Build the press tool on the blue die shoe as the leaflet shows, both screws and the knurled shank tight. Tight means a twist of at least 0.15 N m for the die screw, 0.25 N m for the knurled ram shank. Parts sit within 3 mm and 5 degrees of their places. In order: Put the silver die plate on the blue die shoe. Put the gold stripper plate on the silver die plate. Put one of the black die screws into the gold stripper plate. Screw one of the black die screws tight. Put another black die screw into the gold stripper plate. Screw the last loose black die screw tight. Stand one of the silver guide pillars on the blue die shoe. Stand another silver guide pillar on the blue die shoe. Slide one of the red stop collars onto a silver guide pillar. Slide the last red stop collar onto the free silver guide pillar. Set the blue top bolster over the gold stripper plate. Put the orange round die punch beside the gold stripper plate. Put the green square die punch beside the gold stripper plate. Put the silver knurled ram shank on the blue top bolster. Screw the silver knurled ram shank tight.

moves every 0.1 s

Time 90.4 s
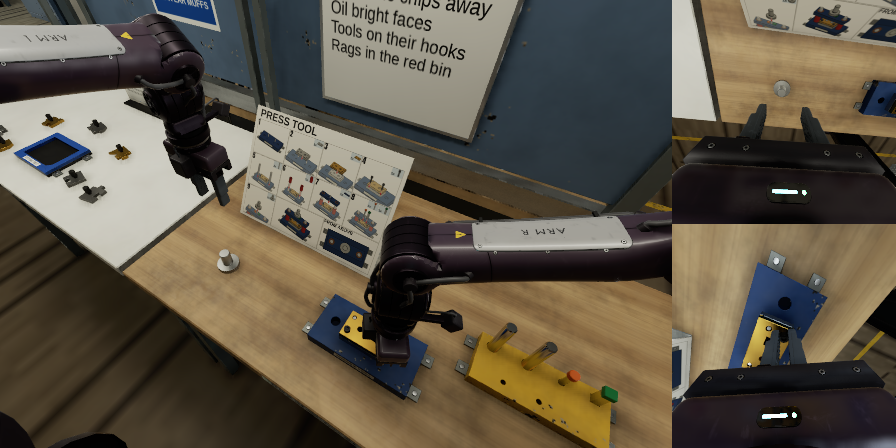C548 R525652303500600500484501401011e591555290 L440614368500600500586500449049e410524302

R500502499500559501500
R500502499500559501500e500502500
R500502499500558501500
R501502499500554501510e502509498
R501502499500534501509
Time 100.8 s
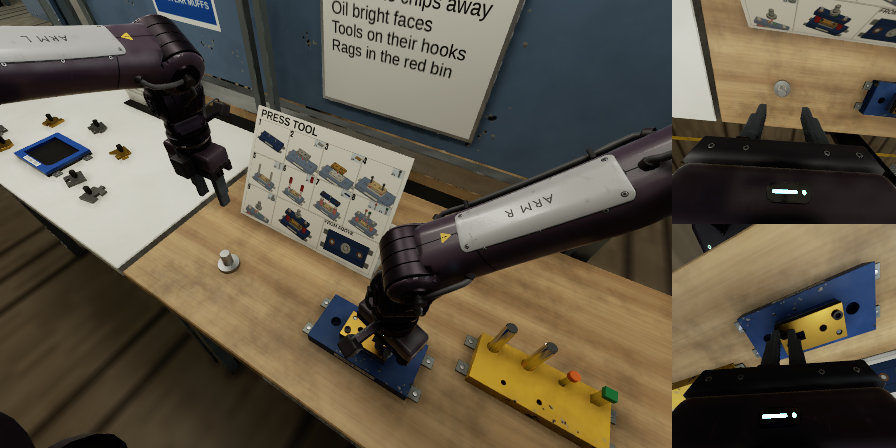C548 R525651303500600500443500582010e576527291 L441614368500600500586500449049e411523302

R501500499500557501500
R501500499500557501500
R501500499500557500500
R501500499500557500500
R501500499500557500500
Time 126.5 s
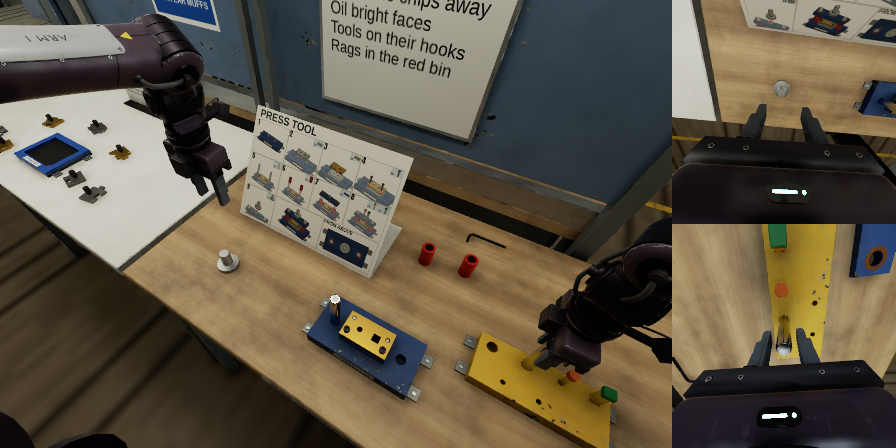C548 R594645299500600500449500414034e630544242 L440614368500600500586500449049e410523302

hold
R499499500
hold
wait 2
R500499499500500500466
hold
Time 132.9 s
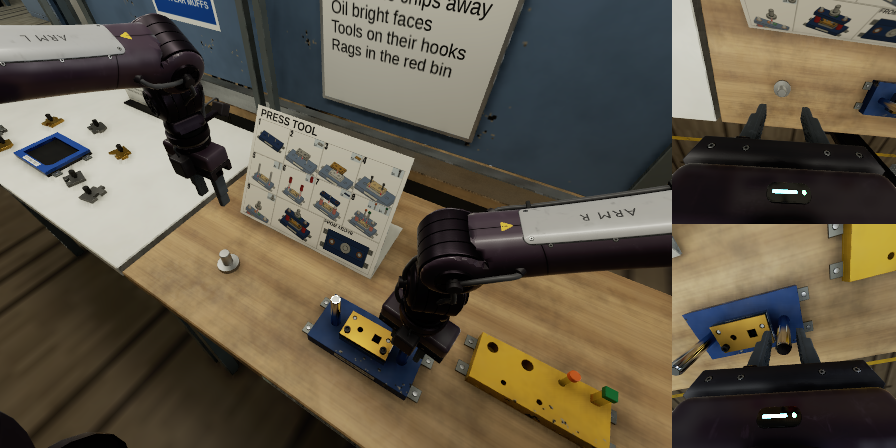C548 R534645301500600500576500435034e597539285 L440614368500600500586500449049e410523301

hold
R501487499
R501474500
R503464505e505478491
R507461513500500500522e503476490
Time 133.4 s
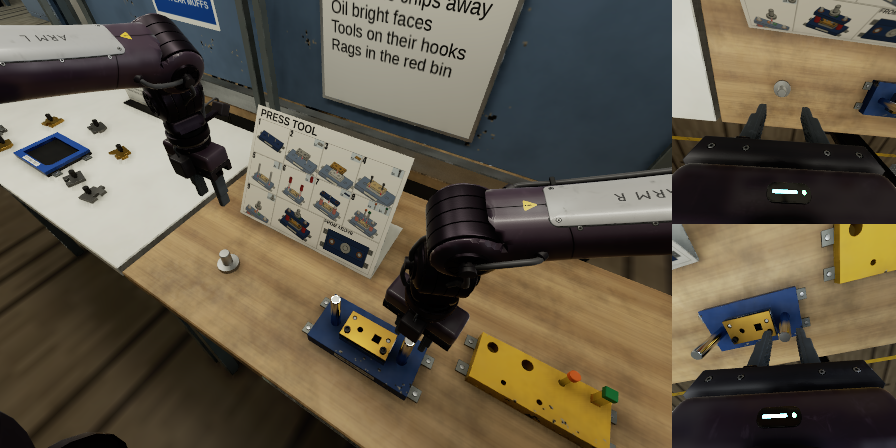C549 R535635302500600500576500435034e598533283 L440614368500600500586500449049e410523301

R511470527
R515485538
R517499543
R517508543
R517513542
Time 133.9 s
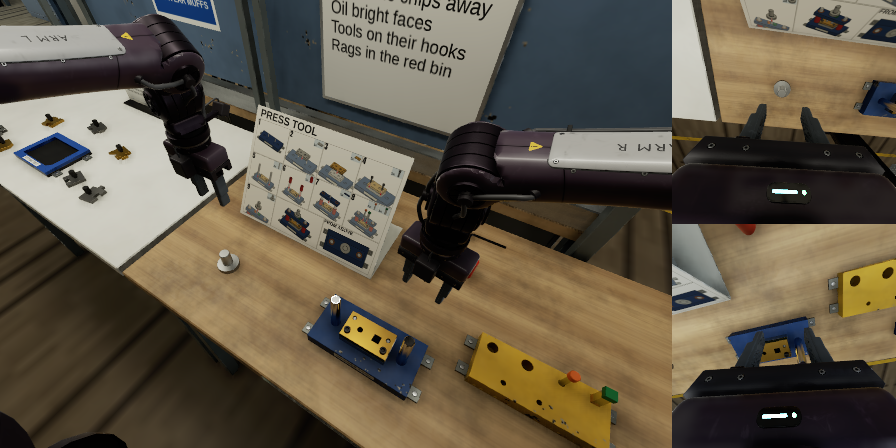C549 R542629322500600500576500435056e598530282 L440614368500600500586500449049e410523301

R517514542e485509512
R518514542e482509513
R517514542e480512514
R517514543e477516515
R517514543e472518516
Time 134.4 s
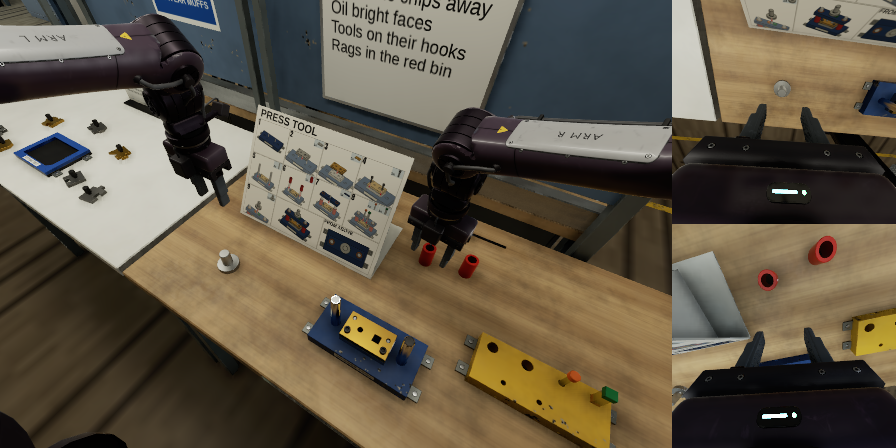C549 R552638349500600499576500435056e588536289 L440614367500600500586500449049e410523301

R517514542
R515515538
R510518525e472531511
R505519512e481531507
R503513502
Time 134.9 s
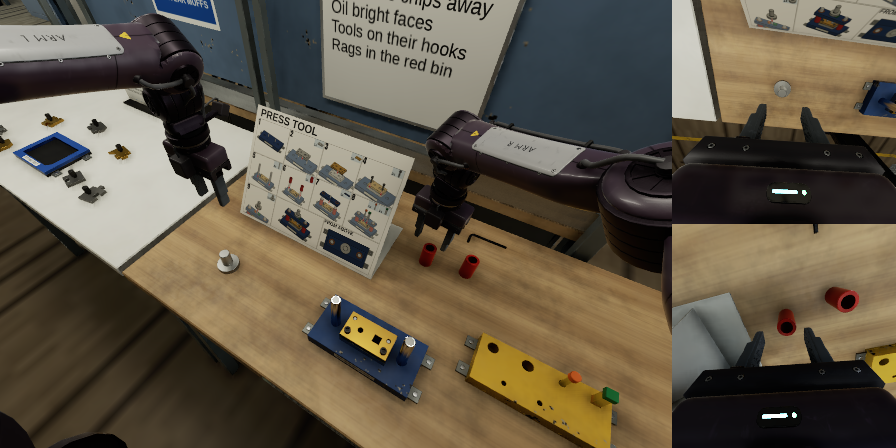C549 R558647364500600500576500435056e575549295 L440614367500600500586500449049e410523301

hold
hold
hold
hold
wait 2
R501500497
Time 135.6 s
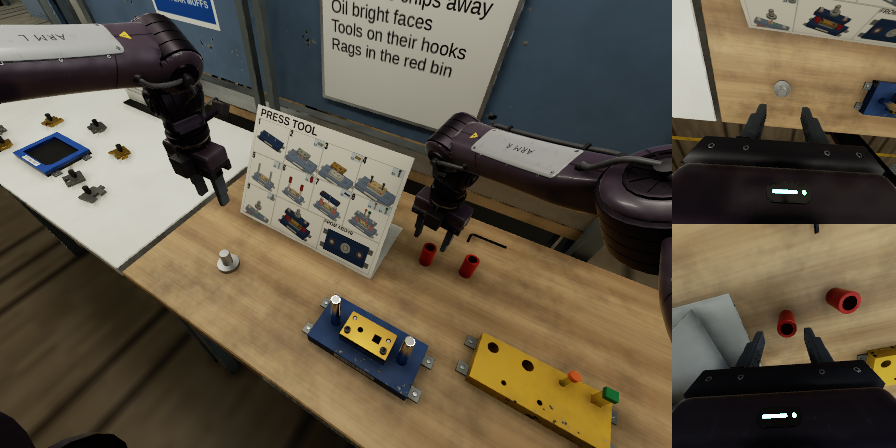C549 R558647364500600500576500435056e575550295 L440614367500600500586500449049e410523301

hold
hold
hold
R502509497
R503518497
R503521496
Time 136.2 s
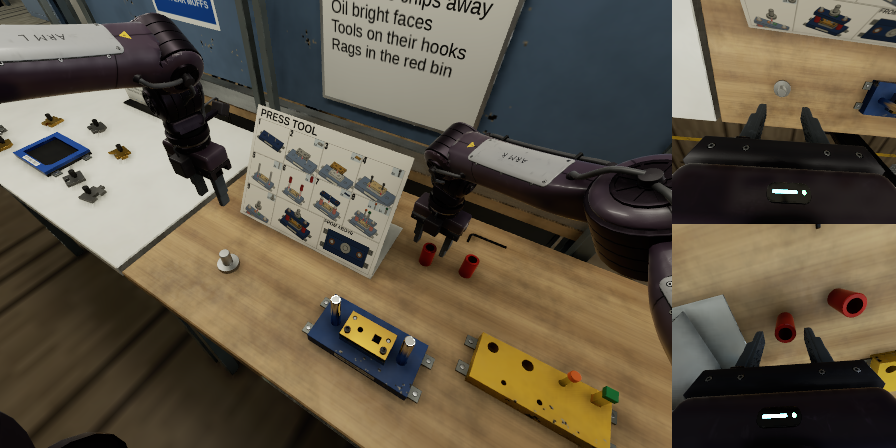C549 R559653364500600500576500435056e575552295 L440614367500600500586500449049e410523301

R502518497
R501511497
hold
R501498498
hold
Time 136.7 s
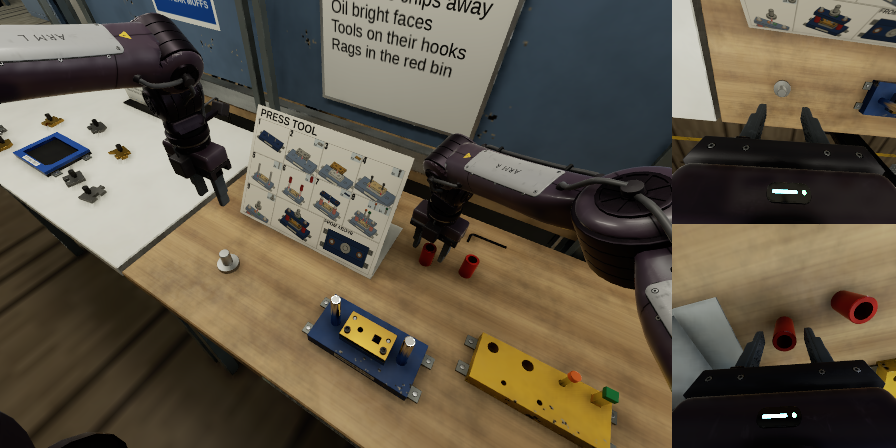C549 R559657364500600500576500435056e574556295 L440614367500600500586500449049e410523301

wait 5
R501499497500500500460
R501499497500500500460
R501499497500500500460
hold
hold
R501499498500500500460
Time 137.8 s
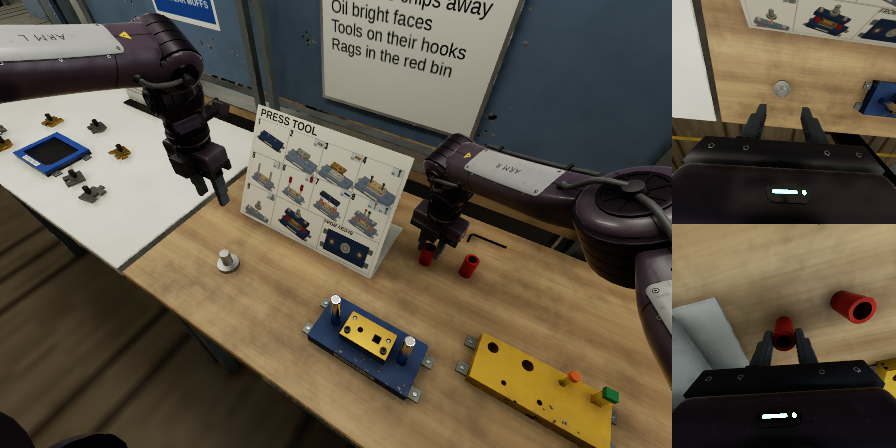C549 R559657363500600500576500435030e574556295 L440614367500600500586500449049e410523301

R501499498500500500469
hold
R500492496
R499481494
R494473486500498500500
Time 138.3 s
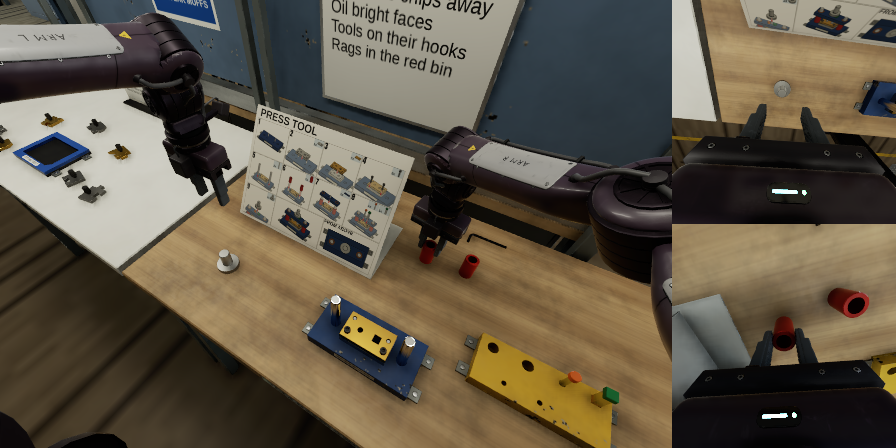C549 R558652362500600500576500436030e576553294 L440614367500600500586500449049e410523301

R487471472500494500500
R481473463500492501500
R478477460500491501500
R475480460499491500500e511482493
R471481463499490500500e505483495
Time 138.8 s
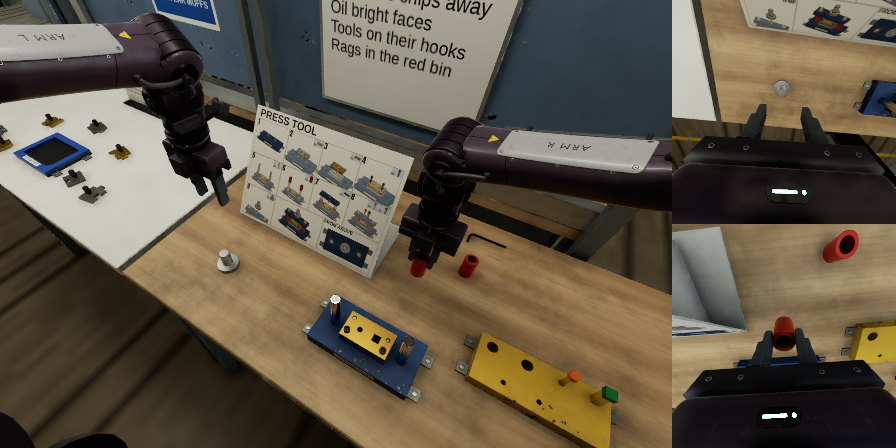C549 R546639343500600501586500449030e588540290 L440614367500600500586500449049e410523301

R468481466500490500500e499487498
R466480468500491500500e494489500
R465480470499491500500e489489502
R462479473499490500500
R460480477500490500500
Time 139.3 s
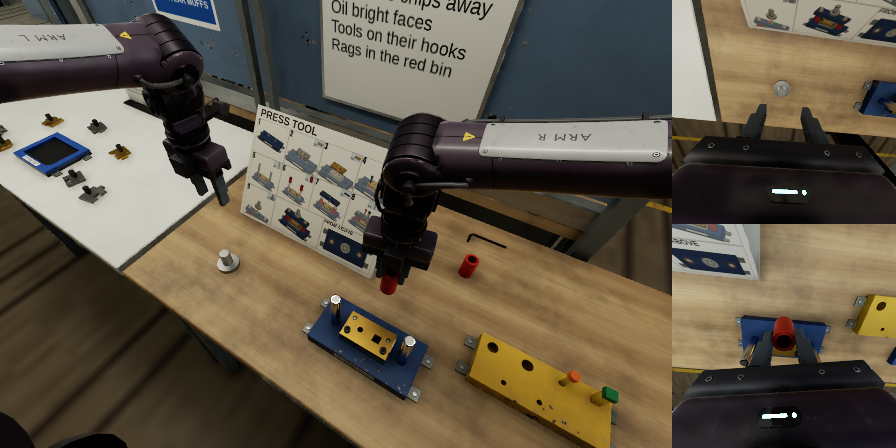C549 R528629329500600500593500464030e585533289 L440614367500600500586500449049e410523301

R459481480500490500500
R458481483500491501500e468485505
R458481486500491500500e464480502
R465490489500493500500e468489502
R476504492500495501500
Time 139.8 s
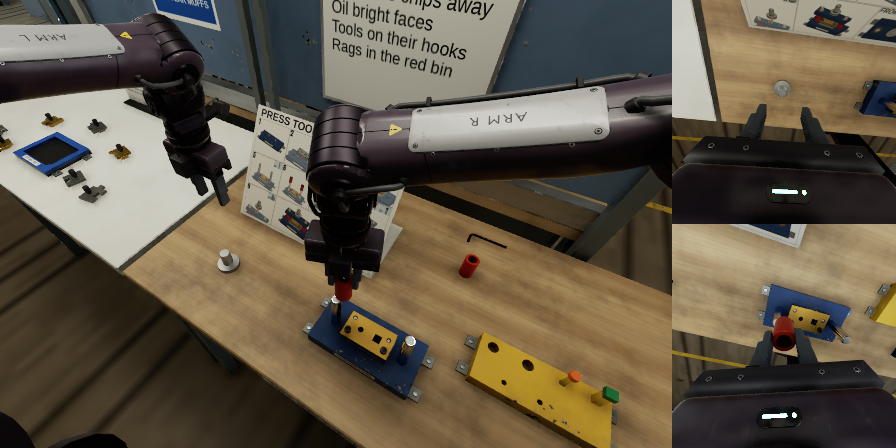C548 R505621321500600501598500481030e570525291 L441614367500600500586500449049e411523301

R489509495
R498505498
R501500499500500500500
hold
hold
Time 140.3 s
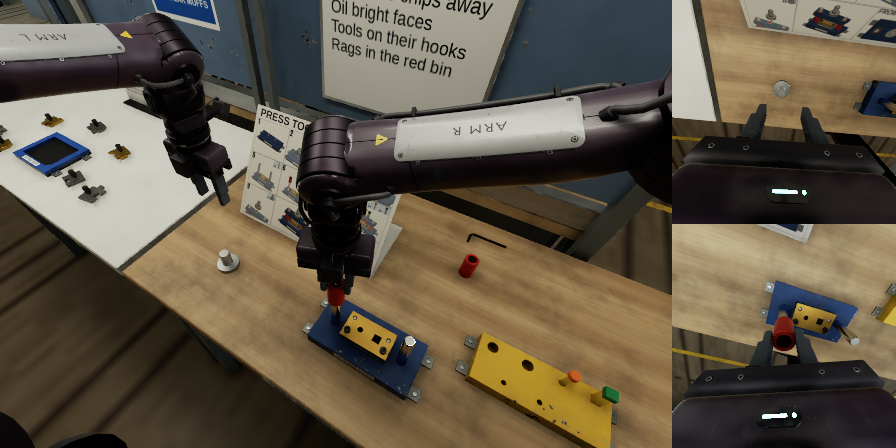C549 R503624320500600500598500482030e567527292 L441614367500600500586500449049e410523301

hold
hold
R501499500
hold
hold
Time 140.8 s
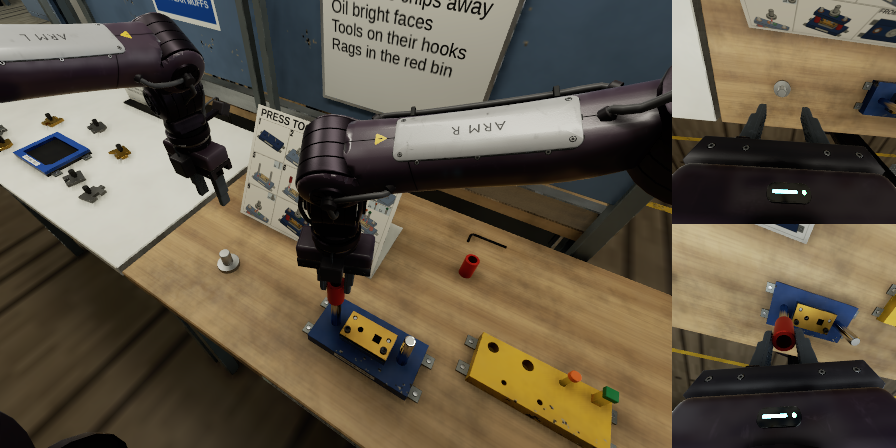C549 R503624320500600500598500482030e567527292 L441614367500600500586500449049e411523301

hold
R500501499
R500504499
R501506499
R501506499
hold
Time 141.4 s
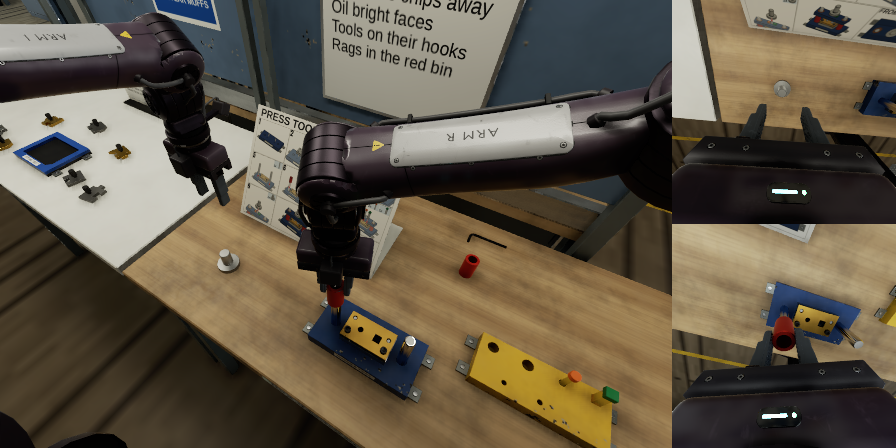C549 R503626321500600500598500482030e566529293 L441614367500600500586500449049e411523301

hold
hold
R501509498
R501521498
R501530499
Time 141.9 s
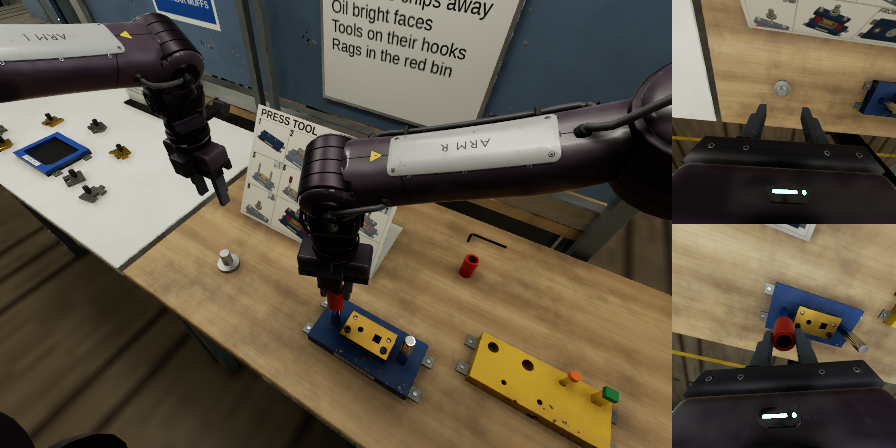C549 R503631321500600500598500482030e566532294 L441614367500600500586500449049e411523301

R501534499
R501533498
R501529498
R501521498
R501513498
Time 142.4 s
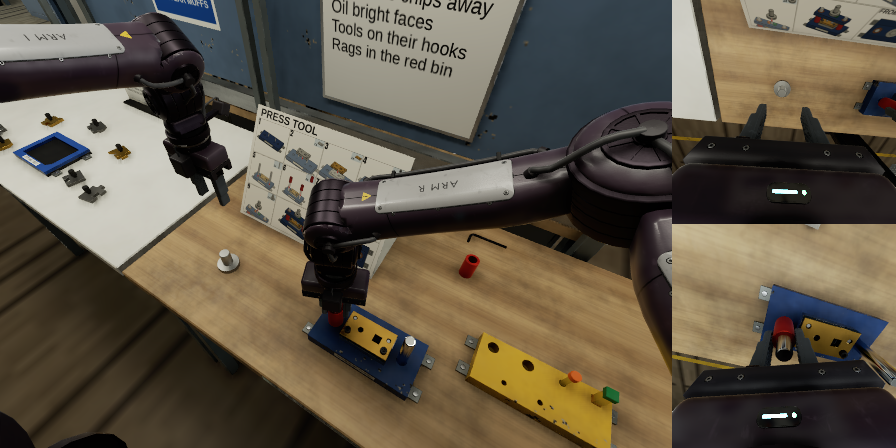C549 R503648320500600500598500482030e563542296 L441614367500600500586500449049e411523301

R501506498
hold
hold
R500500498500500500515
hold
hold
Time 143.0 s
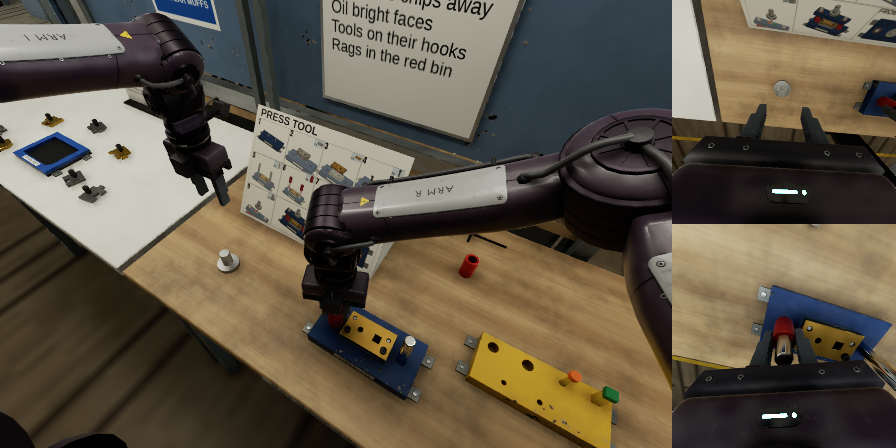C549 R503650321500600500598500482030e563543296 L441614367500600500586500449049e410523301

hold
hold
hold
hold
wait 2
R501485499
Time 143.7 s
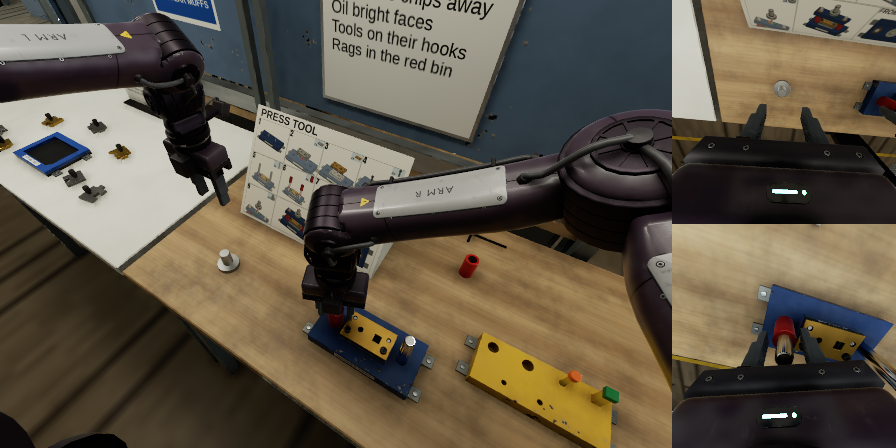C549 R503649320500600500598500482045e563543296 L441614367500600500586500449049e411523301

R502470499e504481497
R505458500e507474495
R511453503500501500510e512473493
R525459509500505500500e521479492
R538472515499510500500e528486491
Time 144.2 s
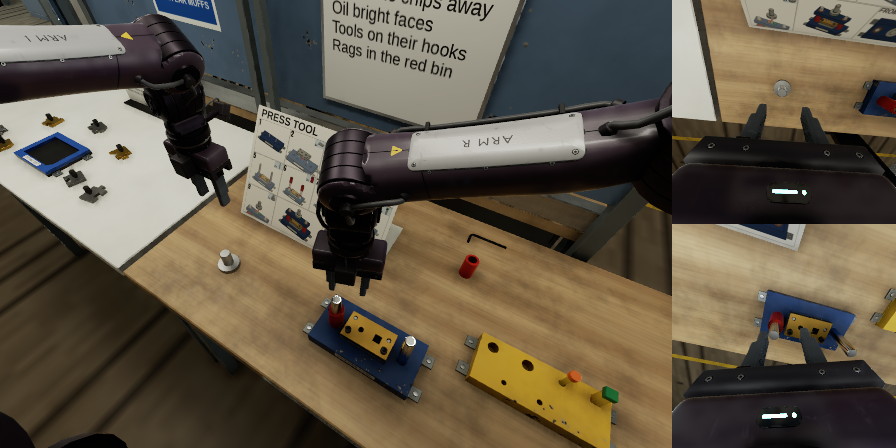C548 R508630323500600501598500479045e571530293 L441614367500600500586500449049e411523302

R546490519499513500500e529495492
R549503521500513500500
R550510521500513500500
R549512520500513500500
R549512520500512500500
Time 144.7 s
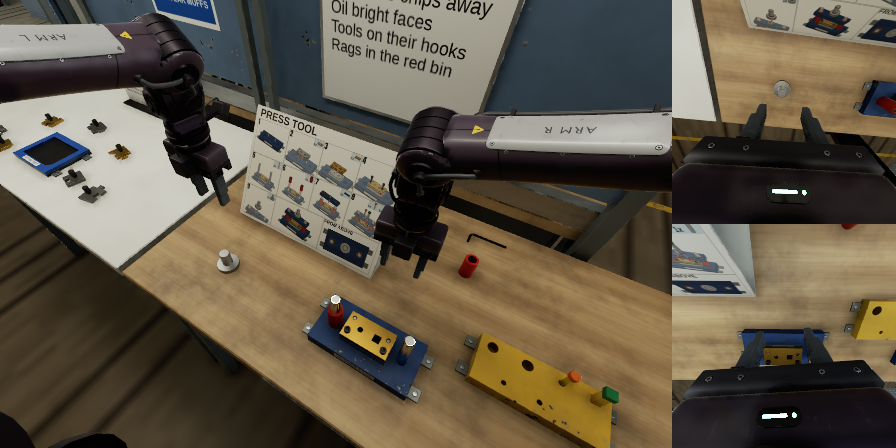C549 R536631336500600500589500454055e586531289 L440614367500600500586500449049e410523301

R550512521500512500500
R550512521501512500500
R550512520501513500500
R549512520500513500500e505509500
R549512521500512500500
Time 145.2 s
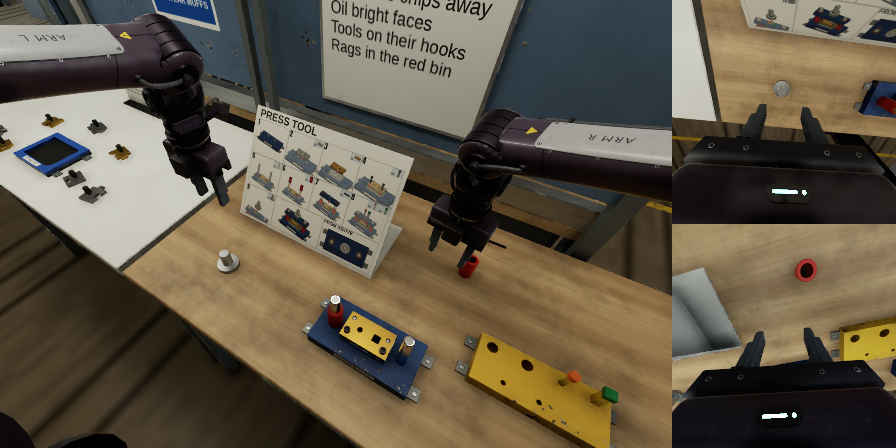C549 R563638348499600500575500434055e594537286 L440614367500600500586500449049e410523301

R548512521500512499500
R546513519500512499500e498523505
R533517513501508500500e497525505
R519521506501504500500
R507513501
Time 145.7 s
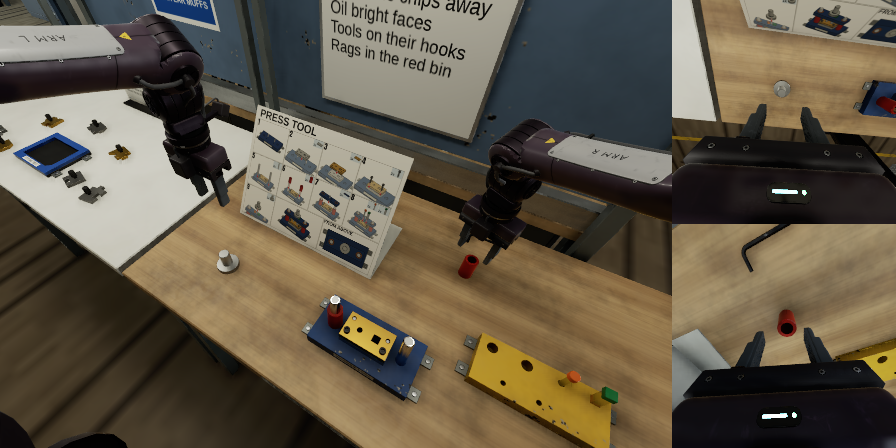C549 R581648356499600500564500423055e594546287 L440614367500600500586500449049e410523301

hold
hold
hold
R501509498500501500500
R501519497
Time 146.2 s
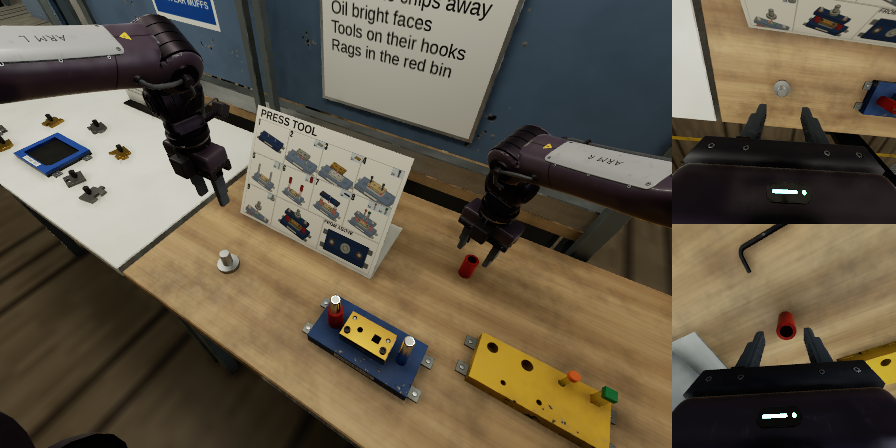C549 R582651356500600500564500423055e594548288 L440614367500600500586500449049e410523301

R501522497
R501518497
R501510497
hold
hold
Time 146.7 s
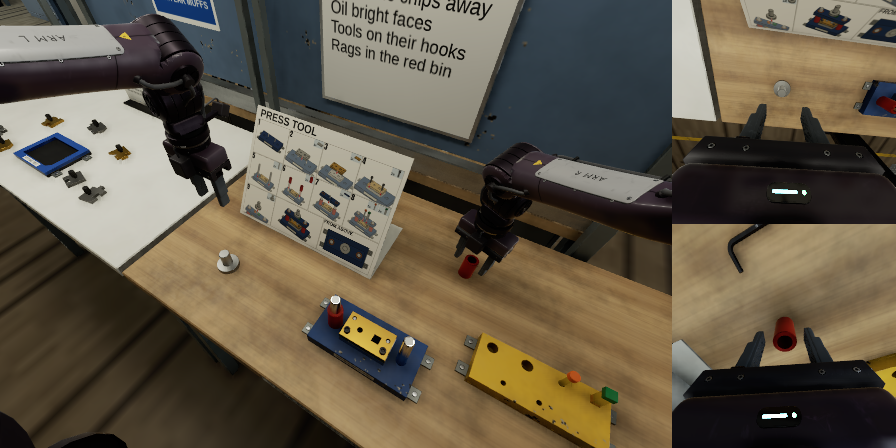C549 R582657355500600500564500423055e593553288 L440614367500600500586500449049e410523301

hold
R500499498500500500460
R500500498500500500460
R500500498500500500460
R501499498500500500460
R501499498500500500463
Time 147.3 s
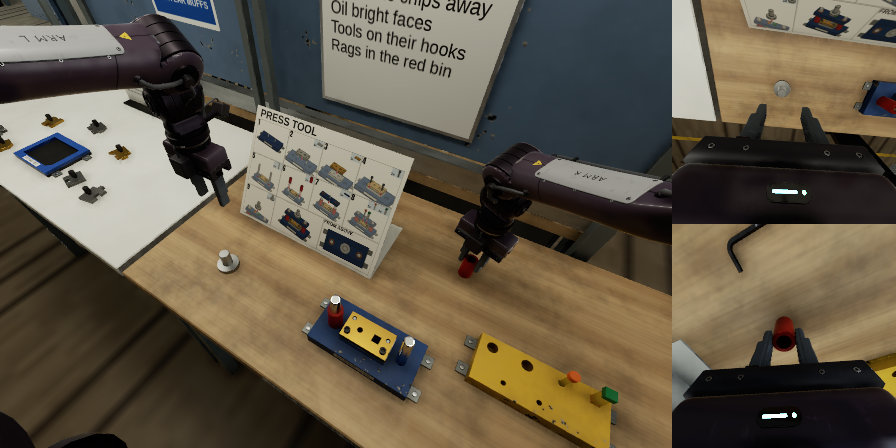C549 R582657355500600500564500423030e593553288 L440614367500600500586500449049e410523301

hold
R500497498
R498485496
R494472491
R484468480
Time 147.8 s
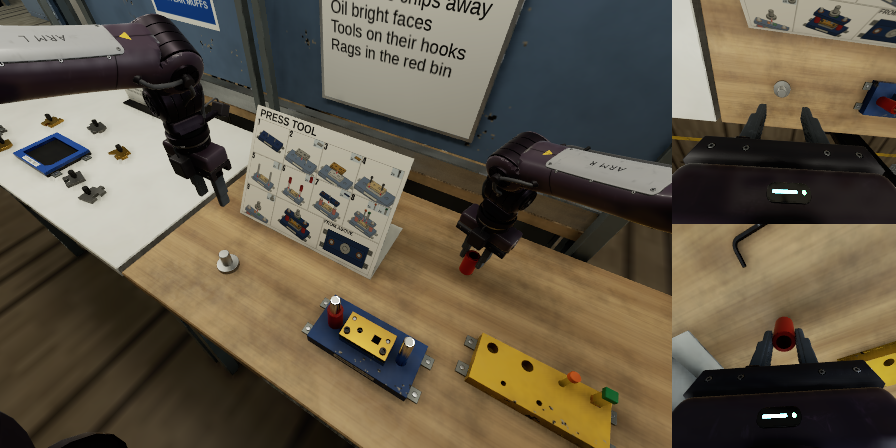C549 R579650352500600500564500423030e596549286 L440614367500600500586500449049e410523301

R475470468
R470474462
R468477461e512485489
R467478461e507486492
R467478461e504488494
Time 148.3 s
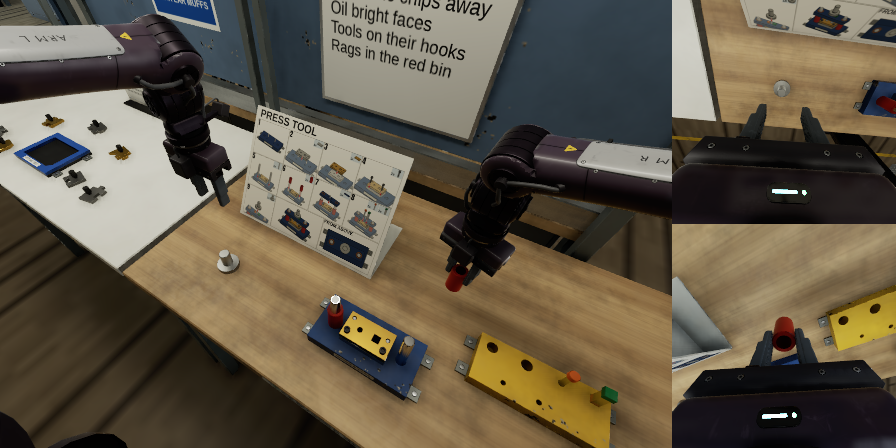C549 R562636333500600500564500423030e605539279 L440614367500600500586500449049e410523301

R466479461
R467478461
R467478461e494481499
R467478460e491478500
R466478460e489478501
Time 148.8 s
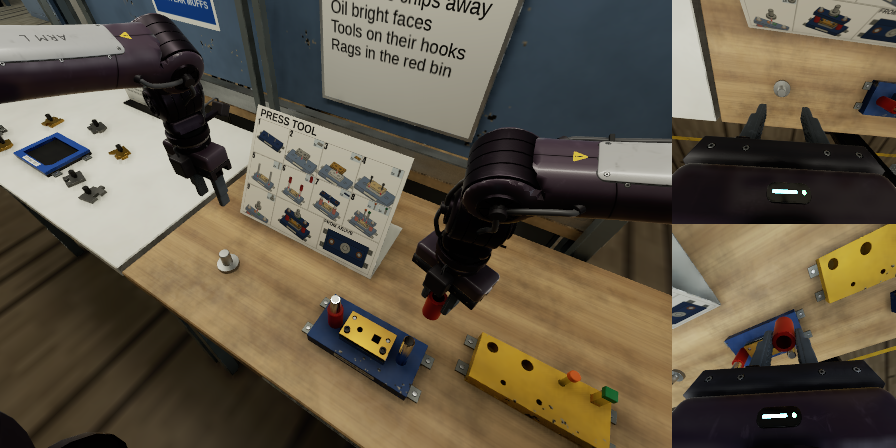C549 R544624312500600501564500423030e605530277 L440614367500600500586500449049e410523301

R469481463e486479502
R476494472e488488505
R485507482
R493508491
hold
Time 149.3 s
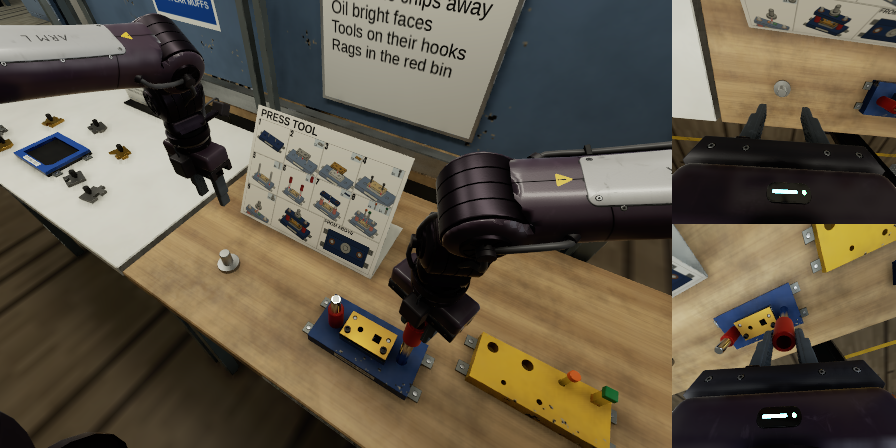C549 R535624302500600500564500423030e599526279 L440614368500600500586500449049e411523301

hold
hold
R500502498
R500505498
R500506498
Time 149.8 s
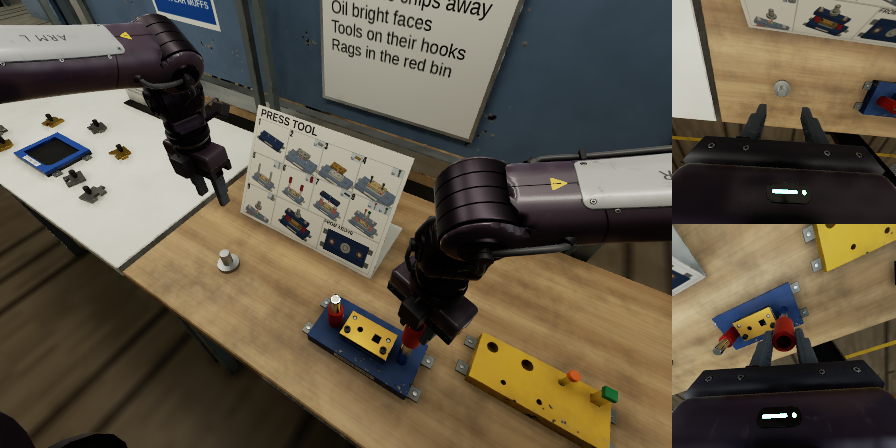C548 R535625302500600500564500423030e599527280 L440614368500600500586500449049e410523301

R501506499
R501503499
hold
hold
R501510499
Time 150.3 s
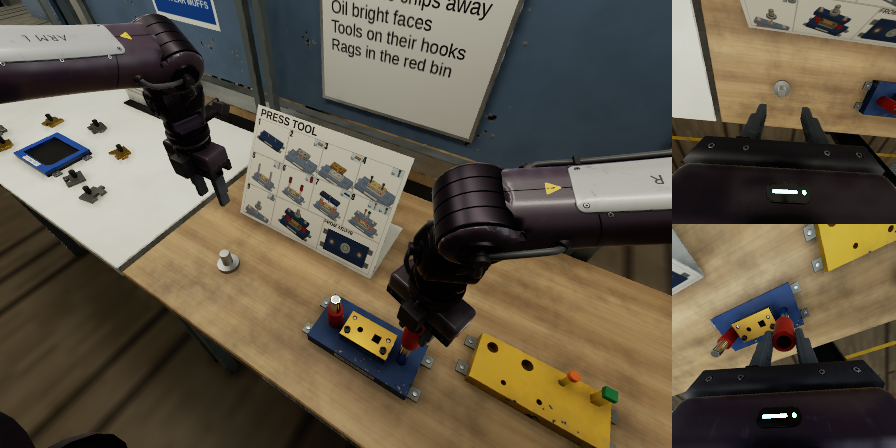C548 R534627302500600500564500423030e599528280 L440614368500600500586500449049e410523301

R501521499
R501530499
R501534499
R501534498e494518509
R501529499
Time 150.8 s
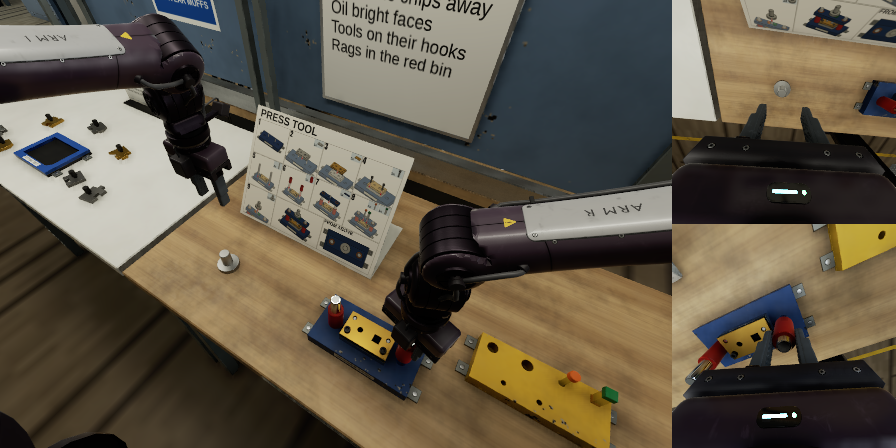C549 R535645301500600499564500423030e597537285 L440614368500600500586500449049e410523301

R501521499501499500500
R501513499
R501505499
hold
R501500499
hold
R501501499500500500515
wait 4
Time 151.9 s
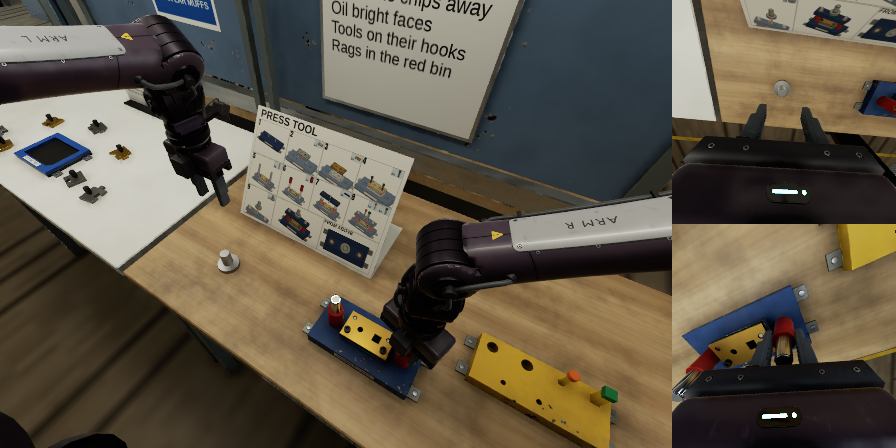C548 R535650302500600500564500423030e596541287 L440614368500600500586500449049e410523302

hold
hold
R501500499
hold
hold
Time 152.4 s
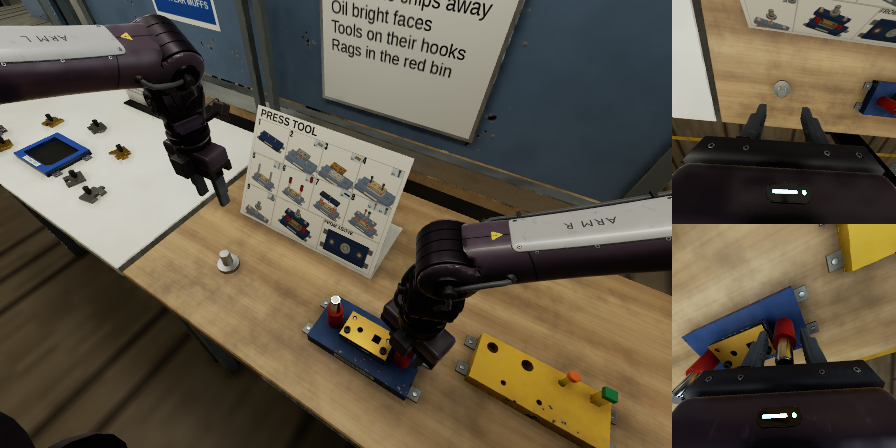C549 R535650301500600500564500423045e596541286 L440614368500600500586500449049e410523301

hold
hold
R504486499
R509474499500503500534
R519473499500516500500
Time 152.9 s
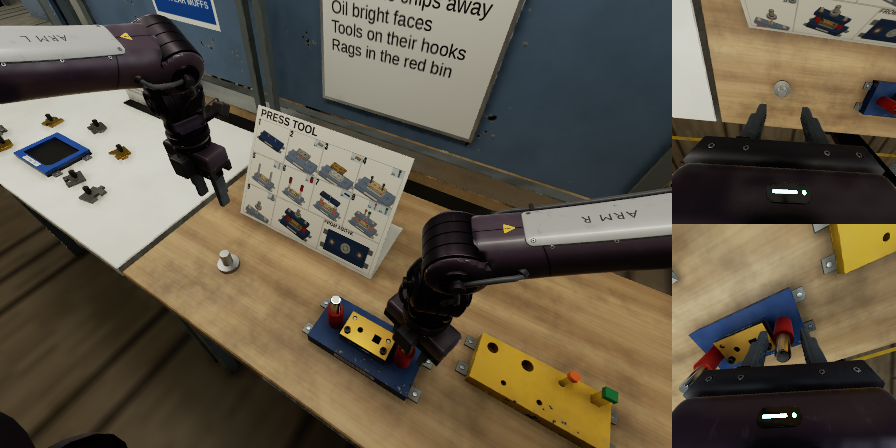C549 R536645301500600500563500422045e598538284 L440614367500600500586500449049e410523301

R528478499500529500500e527491479
R531484500500530500500e525495479
R527489500500524500500e520498482
R516495499500514500500e510499490
hold
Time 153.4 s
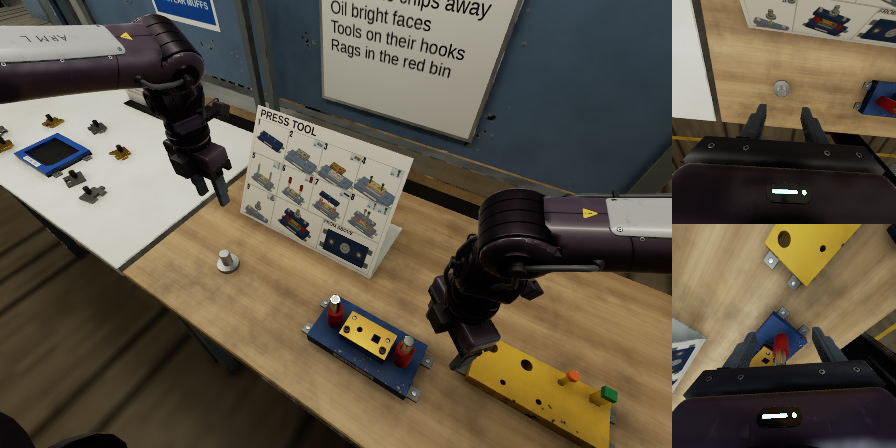C548 R549637302500600501523501403079e610535274 L440614368500600500586500449049e410523302

hold
R499499499
hold
hold
B496501497
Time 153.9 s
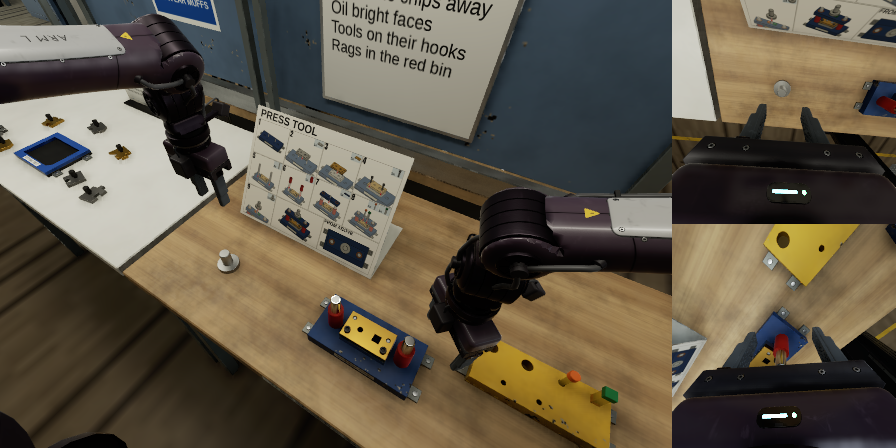C548 R549637302500600500523500403079e610535274 L440614368500600500586500449049e410523301

B484504489
B469509478
B458513470
B451515467
R499498497500500500500 B451515467
